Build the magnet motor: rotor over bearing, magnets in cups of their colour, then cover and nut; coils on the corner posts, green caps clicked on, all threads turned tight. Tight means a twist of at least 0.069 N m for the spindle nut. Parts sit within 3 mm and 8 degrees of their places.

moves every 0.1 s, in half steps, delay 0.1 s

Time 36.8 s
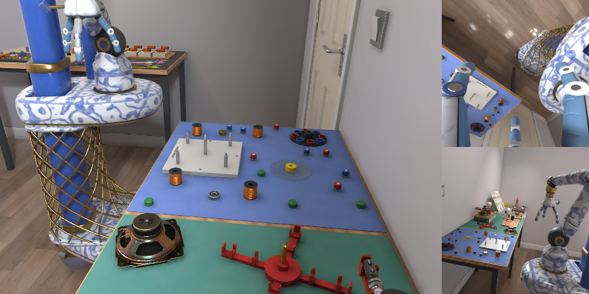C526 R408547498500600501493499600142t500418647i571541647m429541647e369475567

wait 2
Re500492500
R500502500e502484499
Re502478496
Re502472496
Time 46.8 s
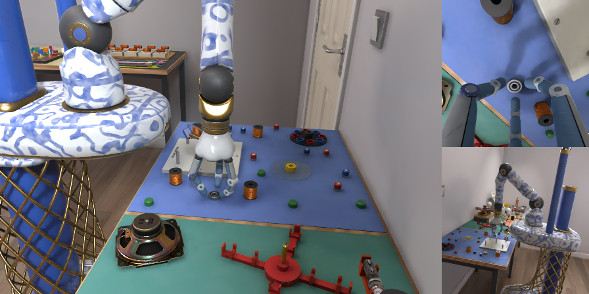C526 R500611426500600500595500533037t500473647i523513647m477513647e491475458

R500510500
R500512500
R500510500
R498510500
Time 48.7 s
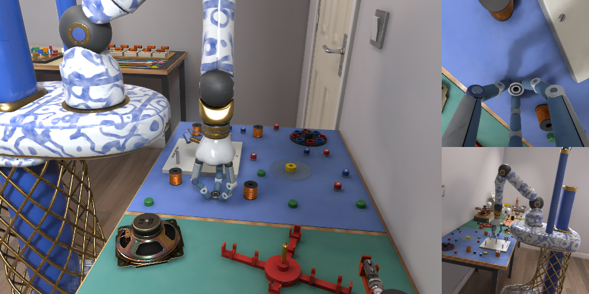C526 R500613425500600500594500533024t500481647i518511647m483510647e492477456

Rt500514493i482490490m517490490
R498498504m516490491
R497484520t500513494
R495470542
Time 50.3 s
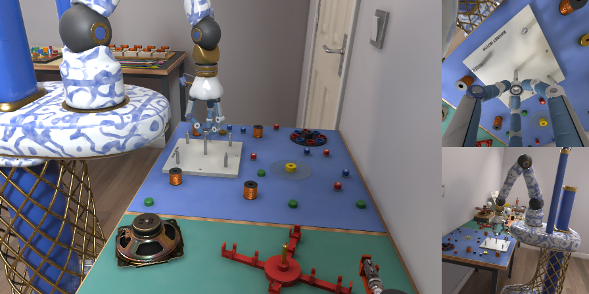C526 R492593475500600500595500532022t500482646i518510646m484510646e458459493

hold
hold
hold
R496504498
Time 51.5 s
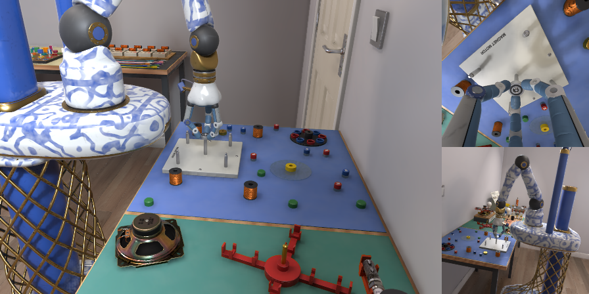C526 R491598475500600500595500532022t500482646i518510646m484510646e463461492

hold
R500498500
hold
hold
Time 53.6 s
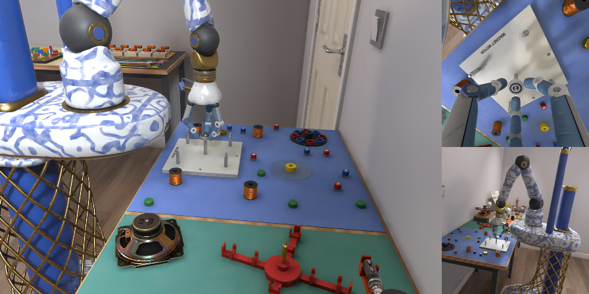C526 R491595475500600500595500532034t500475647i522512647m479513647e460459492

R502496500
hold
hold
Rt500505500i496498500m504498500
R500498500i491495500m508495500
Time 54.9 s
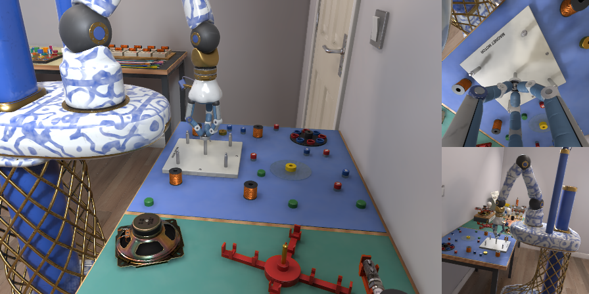C526 R491596476500600500595500532007t500486645i509505644m491505644e462460492

R500528500t500497502i505504504
R502538500t500501500i502502502m497502503
R500548500i500502501m499501502
R500546500t500502499i497501500m502500501e550530493
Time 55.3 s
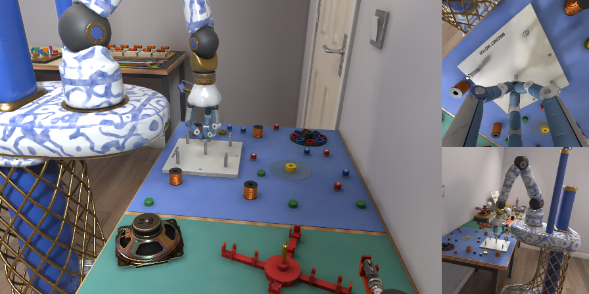C526 R491600476500600500595500532005t500487645i509502642m492503641e466462490

R500554500i497502502m501501502e556538492
R502558502e559538482
R500540502i495502501m504502501e545528481
R502530502500500502500t500502499i494502500m505503501e533522488
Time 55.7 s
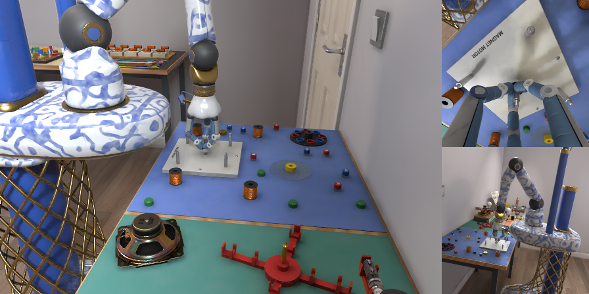C526 R491608475501600500595499532004t500489644i510500642m490500641e475467488

R504522502t500502499i494502500m506502500e524518494
R504520502t500503499i493501500m507502500
Rm506502500
Rt500499502i498504503m502505503
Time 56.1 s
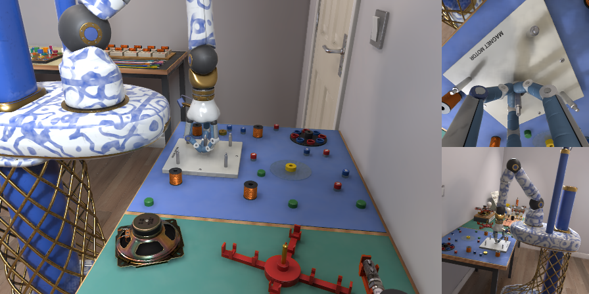C526 R490609475501600500595499532002t500490643i509500641m491500640e476468486

hold
hold
R506522504
R506524504
Rt500498501
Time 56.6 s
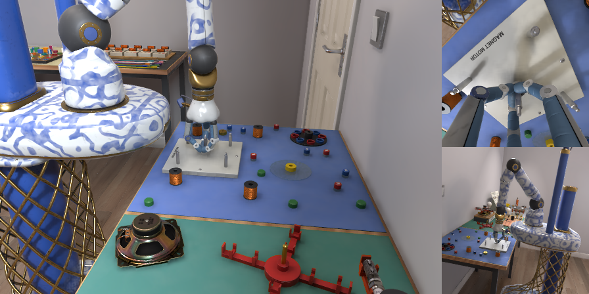C526 R490609475501600500595499533002t500491643i509501641m491500641e476468486

R506524504
hold
hold
hold
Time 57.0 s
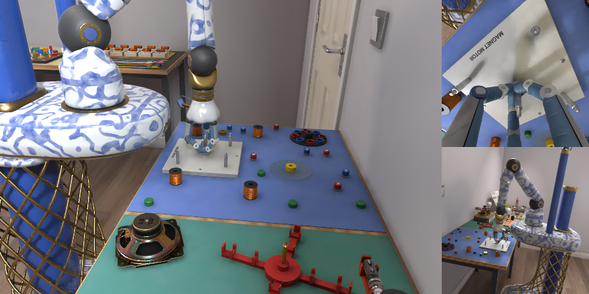C526 R490609475501600500595499533002t500490643i509500641m491500640e477468486

R508494503t500497502i500504503m499504503
R510464503t500491503i506507505m493507505
R510442503500500498500t500486502i512511504m488511504
R504434502t500486502i512511502m488511503
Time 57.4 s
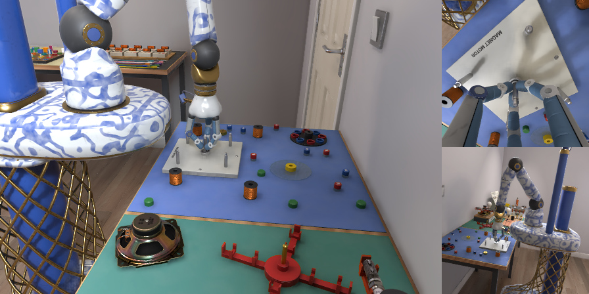C526 R491602476500600500595500533017t500482646i514506645m485506645e468463489

R523430509t500490501
R545430521
R568458534e478510539
R589492540e519538549
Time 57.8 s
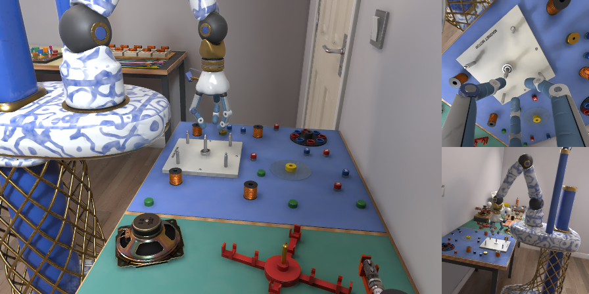C526 R500589480500600500595500532038t500473647i523514647m477513647e457460495

R599512544e543550545
R599520544e551556539
R597526544e552560533
R597528546e552562527
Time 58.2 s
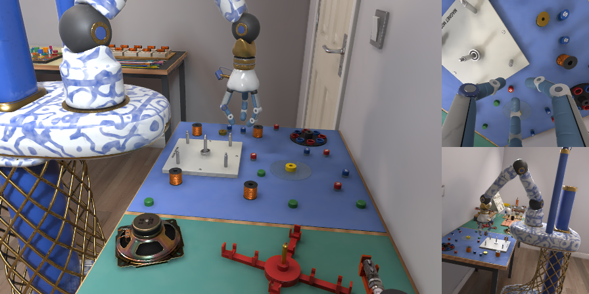C526 R522592489499600499595501532039t500472647i524514647m476514647e467472504

R597528544e551564521
R597528544e551568515
R597528544e553572509
R597526544504500498500e552576503
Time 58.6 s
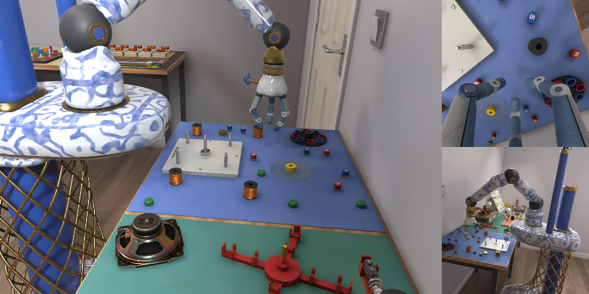C526 R543598499499600498595501532039t500472647i524514647m476514647e479488508

R597526544
R597528544
R591526540
R580524535
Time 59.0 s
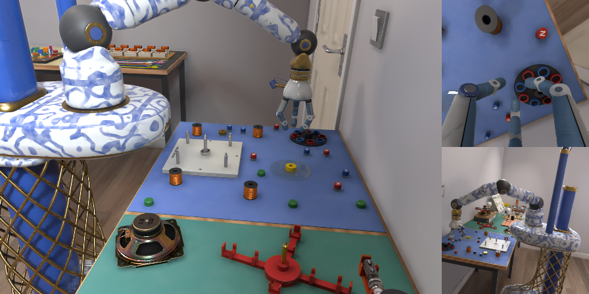C526 R564603508499600498595501532039t500472647i524514647m476514647e491508505

R562520528504500498500
R543518519
R525510510
hold
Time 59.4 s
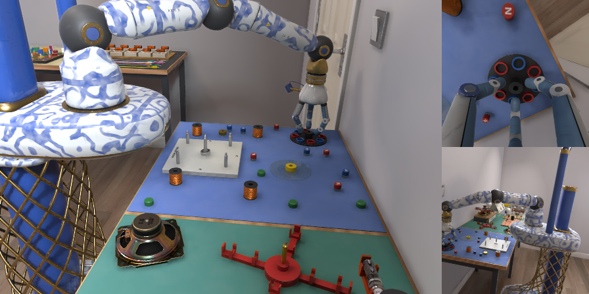C526 R574607513500600499595501533039t500472647i524514647m476514647e498522499

hold
hold
R498508496t500505500i496497500m505497500
R497514492
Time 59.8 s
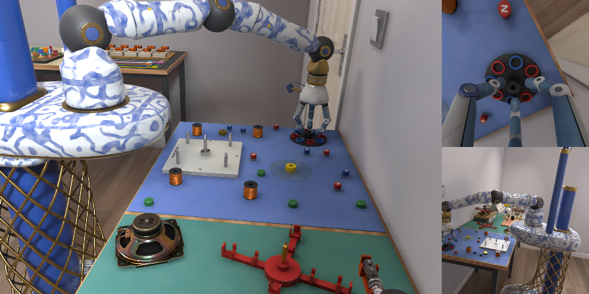C526 R574608513500600500595500533038t500473647i523514647m477513647e498521499

R498512494t500505500i496497500m505497500
R500506498t500505500i496498500m505497500
R500502500t500505500i496498500m505497500
Rt500505500i496498500m505497500
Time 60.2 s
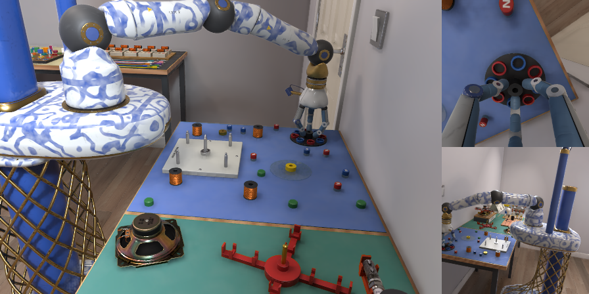C526 R574609512500600500595500533025t500479647i518511647m483510647e498522499

Rt500500499i495497500m506497500
Rt500505497i494497497m507496496
Rt500513494i486492492m515491491
R496498498t500520491i478487486m523487484
R482488493t500520490i477486485m524486484
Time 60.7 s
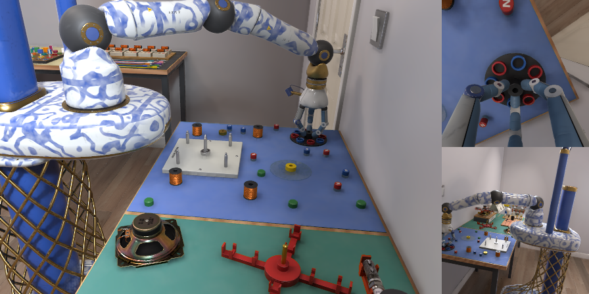C526 R574609512500600500595500533021t500481646i516510646m485509647e498521499

R465478484500502500500
R440472474e458420537
R422468465498502500500
R413468461t500518491
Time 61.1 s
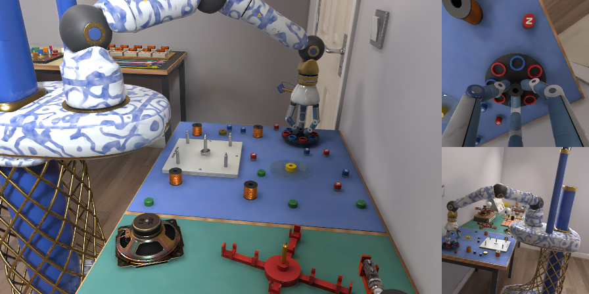C526 R561604506501600500595499531020t500482646i517509646m486509647e489504506

R411470462
R413472461498502502500
R413472463e452434505
R415472463498502502500e452438501
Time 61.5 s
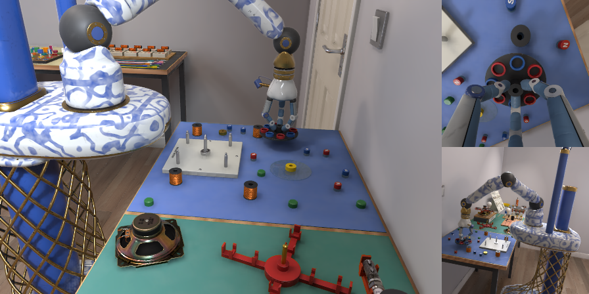C526 R542598498501600500595499530020t500482646i517509646m486509647e478487507

R415472461e453438491
R415472461498502502500e453440485
R415472461e453442481
R413472461e452444477
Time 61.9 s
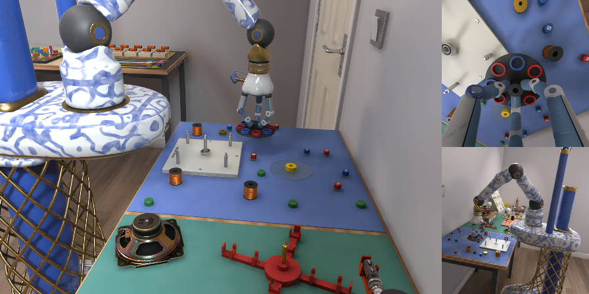C526 R523593490501600500596499529020t500482646i517509646m486509647e468473504

R415472461498502502500e452446473
R415474461e452450471
R415478461498502500500e452454467
R419486463e460462467
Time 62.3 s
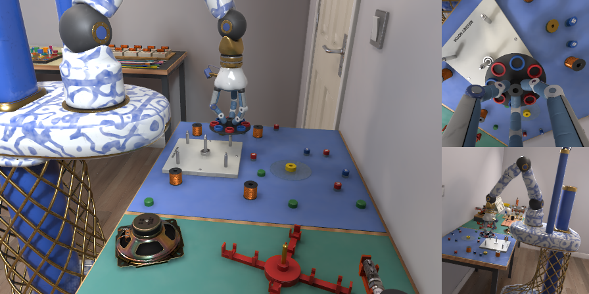C526 R503588481501600500596499528020t500482646i517509646m486509647e457460496

R430494466500502502500i476487485m522485484e472472470
R450508475
R471518486498502502500
R488512493
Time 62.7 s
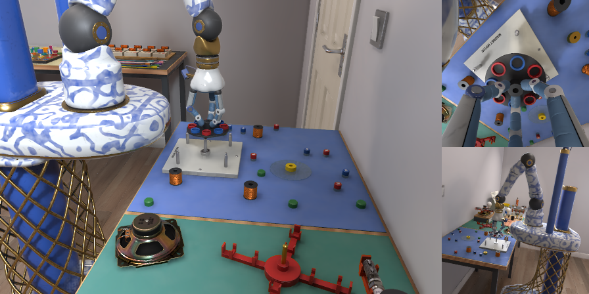C526 R491590476500600500596500527020t500482646i516509646m486509646e454457491

hold
R500500500
hold
hold
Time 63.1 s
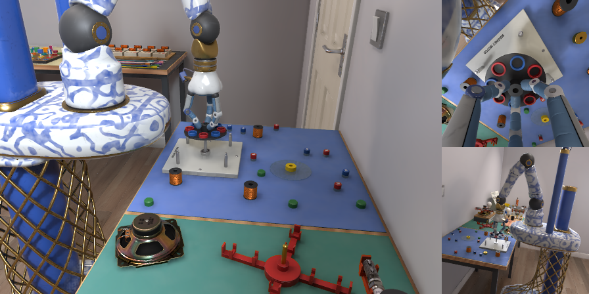C526 R491590476500600500596500527020t500482646i516509646m486509646e455457492

R500504498500506500500
R498508498500510500500
R498514500
R500518500
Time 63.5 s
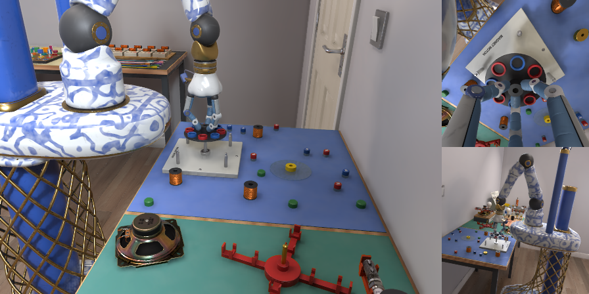C526 R491592476500600499597500522020t500482646i516509646m486509646e457458492

R500518500
R498520498
R498528498
R498536500
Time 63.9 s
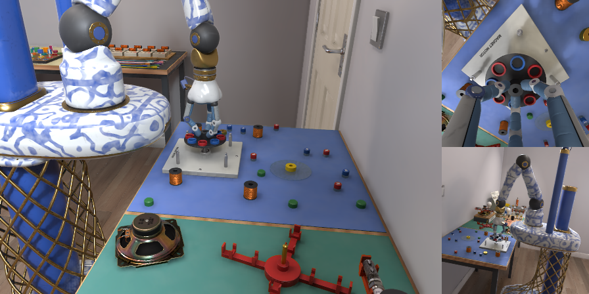C526 R491598475500600499597500523020t500482646i516509646m486509646e463461492

R498536500
R498532500e536520492
R498522500
R496512500
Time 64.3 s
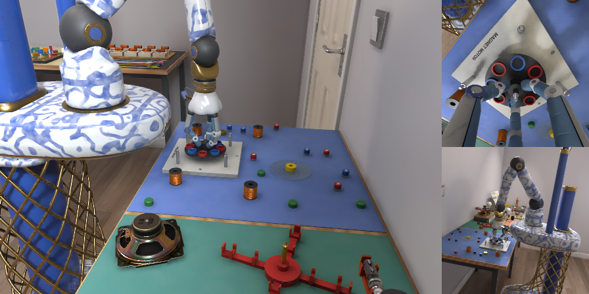C526 R491605475500600499597500523020t500482646i516510646m485509646e470465490

hold
R498504500
hold
hold
R500498500
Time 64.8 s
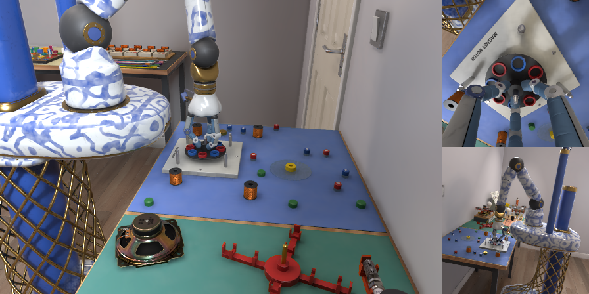C526 R491605475501600500597500523020t500482646i516510646m485509646e471465489

hold
hold
hold
R500498500
hold
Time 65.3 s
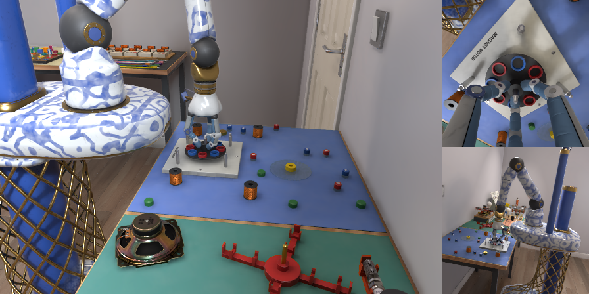C526 R491605475500600500597500523020t500482646i516510646m485509646e470465490

Ri478485485m522485485
hold
hold
R500500500t500509496i488493494m512492494
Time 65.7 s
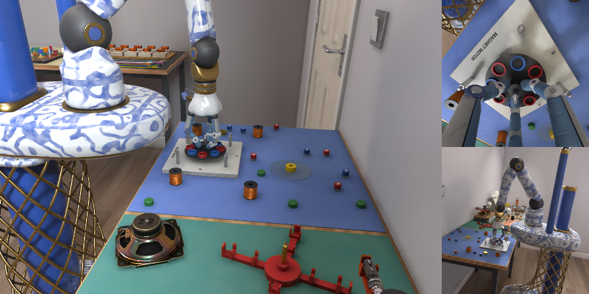C526 R491604475500600500597500523020t500482646i516509646m485508646e470465490

Rt500501500i499500500m501500500
Rt500499500i501501500m499501500
Rt500499500i501501500m499501500
Rt500498499i501501499m499501499
Rt500498499i502501499m498501499
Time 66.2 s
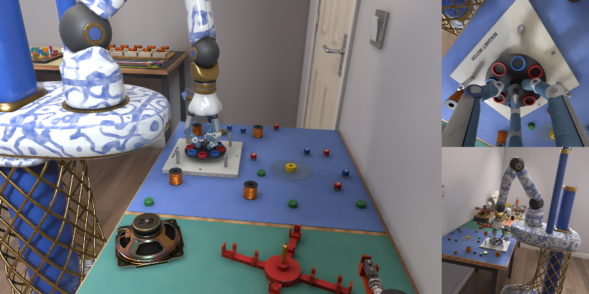C526 R491605475500600500597500523026t500479646i518511646m483510646e470465490

Rt500495500i504502500m494503500
hold
Rm496502501
hold
R500488500
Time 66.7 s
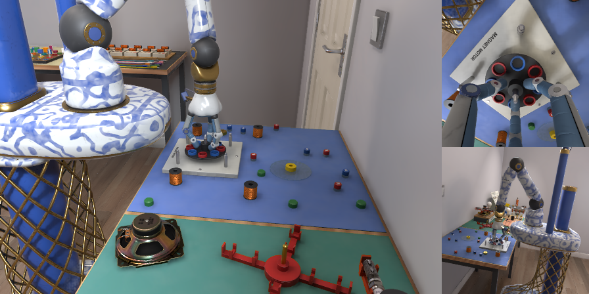C526 R491605475500600500597500523035t500475646i521513646m478513647e470465490

R498466500
R514448503
R542436505
R567448508500500500500
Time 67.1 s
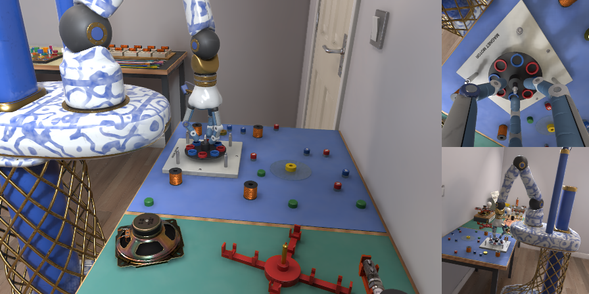C526 R493596476500600500597500523035t500474646i522513646m478513647e460460493

R587476508
R601502510e542542529
R603516509e556552526
R599524510e559556518
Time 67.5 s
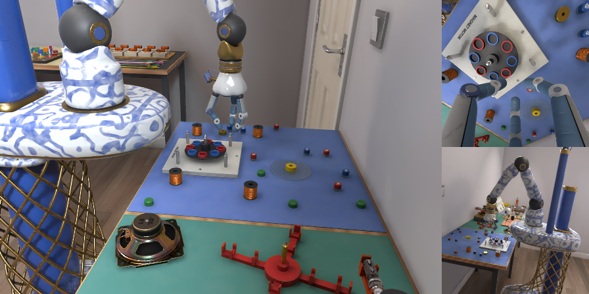C526 R513592478499600499597501523035t500474646i522513646m478513647e468468498

R599528510e561560512
R599528510502500498500e559562506
R599528512e556564502
R599528512e556566496
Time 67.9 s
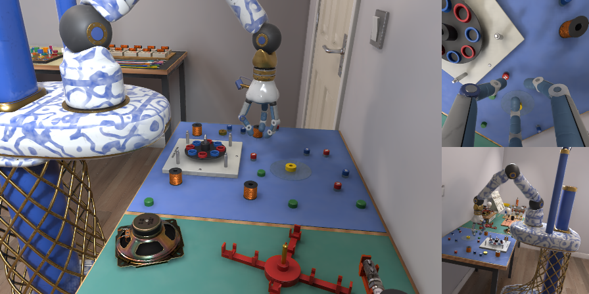C526 R535597480499600499597501523035t500474646i522513646m478513647e481483501

R599530510e555570490
R595530508e553570485
R589528508504500498500e547570481
R573524509
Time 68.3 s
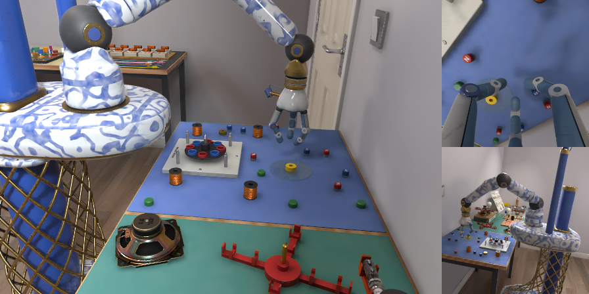C526 R556603482499600499597501523035t500474646i522513646m478513647e492499498

R553520507
R532514504
R514506501
R504502500
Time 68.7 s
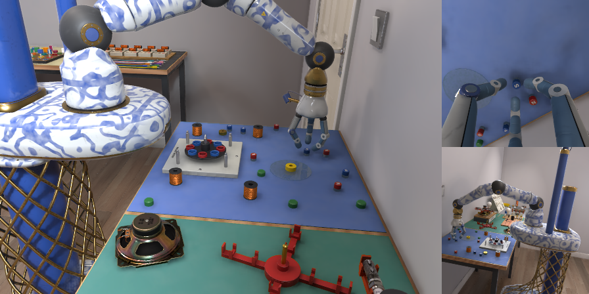C526 R566607483499600500597501523035t500474646i522513646m478513647e497506495

hold
hold
R498512500t500505500i497498500m505497499
R496522502
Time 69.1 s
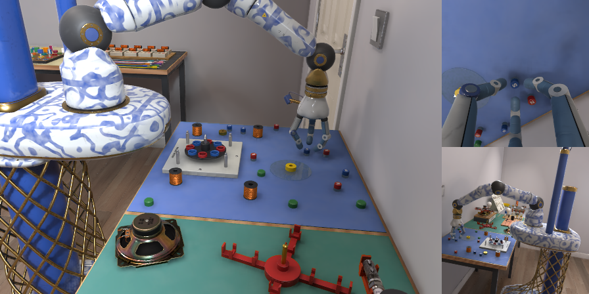C526 R566607483500600500597500523035t500474646i522513646m478513647e497507495

R498518500i496498500m505497500
R500508500t500505500i496498500m504498500
R500504500t500505500i496498500m504498500
Ri496498500m504498500
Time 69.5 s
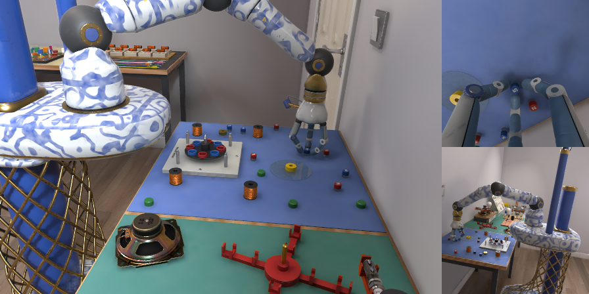C526 R566611483500600500597500523024t500481646i518510646m483510647e497508495

Rt500505500i496498500m504498500
Rt500505500i496498500m504498500
Ri496498500m504497500
R496498500t500501500i499499500m501499500
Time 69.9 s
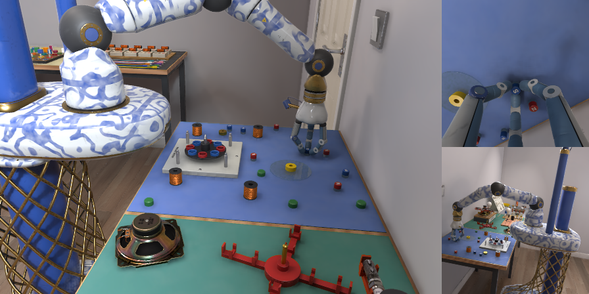C526 R566611483500600500597500523015t500486647i514508647m487508647e497508495

R478488499500502500500t500504498i495496497m506496497
R454478499500504500500t500508496i489493494m511493493
R424472499500504500500t500511494i487492492m514491491
R404474500e448426529
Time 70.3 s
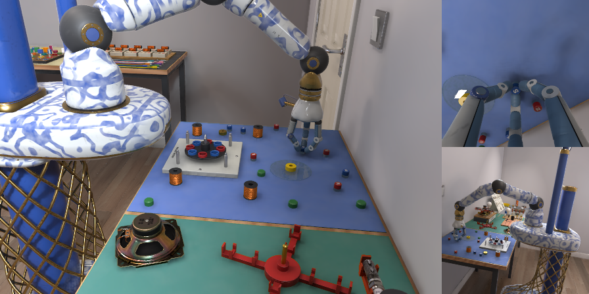C526 R559608483501600500598499521013t500486647i513507646m488507647e492498498

R396474501498504500500
R394474499m513493492
R392474497498502502500
R394476499498504504500e442440508
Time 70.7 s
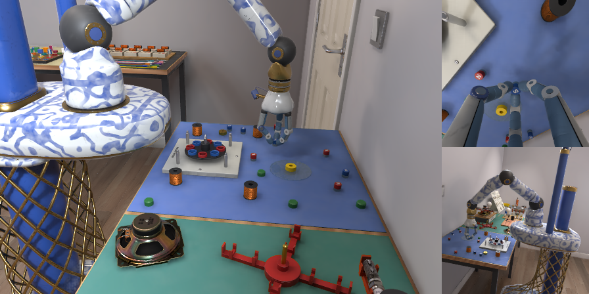C526 R536603483502600500598498519012t500487646i513507646m488507646e479481501

R394478499e442444504
R394480499500504502500e444446496
R400488498
R412498498498504502500
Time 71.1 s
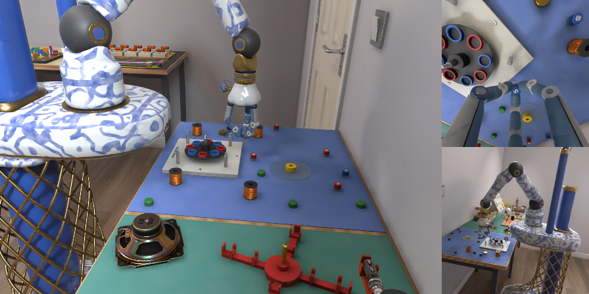C526 R512598483501600501599499516012t500487646i513507646m488507646e467469500

R436510498
R460520501
R482516499500502502500
hold
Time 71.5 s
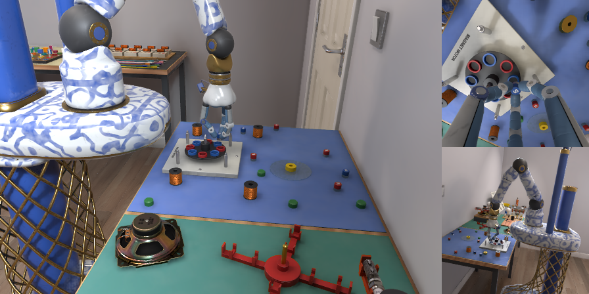C526 R500601483500600500599500514012t500487646i513507646m488507646e466467499

hold
hold
R500504500
R500508498
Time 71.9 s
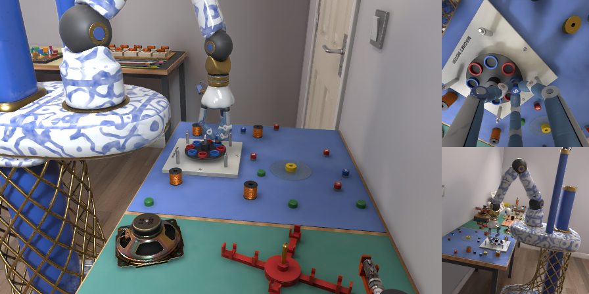C526 R499602482500600500599500514012t500487646i513507646m488507646e466467499

R500508498
R500508500
R500508500
R500506500
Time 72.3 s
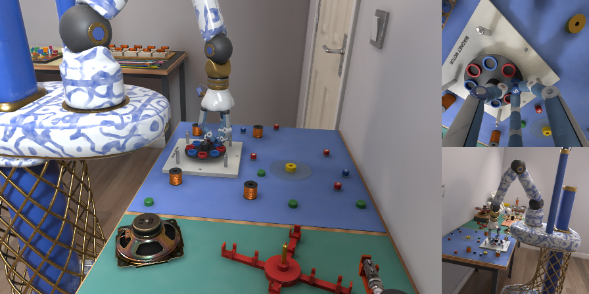C526 R500604482500600500599500514012t500487646i513507646m488507646e468469498

hold
hold
Rt500508496i490495495m509494495
Rt500503499i497498499m503498499
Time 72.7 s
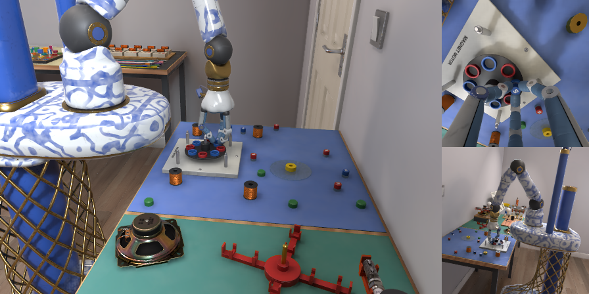C526 R500604482500600500599500514012t500487646i513507646m488507646e468469498

Rt500499500i501500500m499500500
Rt500499500i501500500m499501500
Rt500498500i502501500m499501500
Rt500498499m498501499
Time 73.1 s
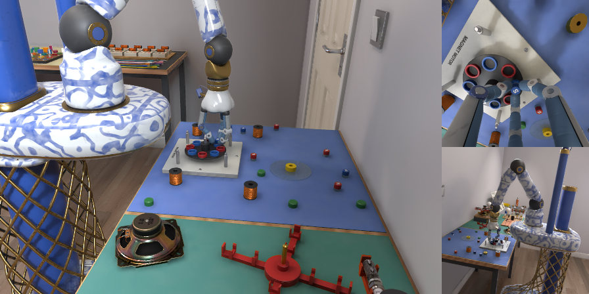C526 R499604482500600500599500514016t500485647i515508647m486508647e468469498

Rt500494500i505503500m495503500
Rt500494500
Rt500495500
Rm498501500
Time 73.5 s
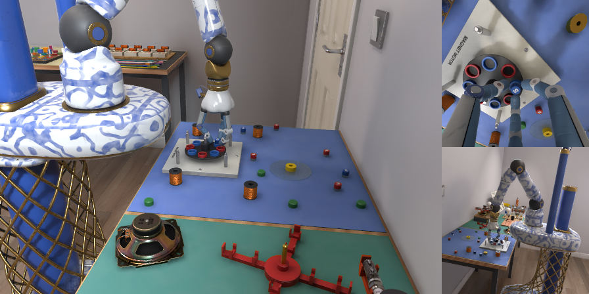C526 R499604482500600500599500514027t500479646i519511647m482511647e468469498

R502496500
R506478506
R517460515
R538462536
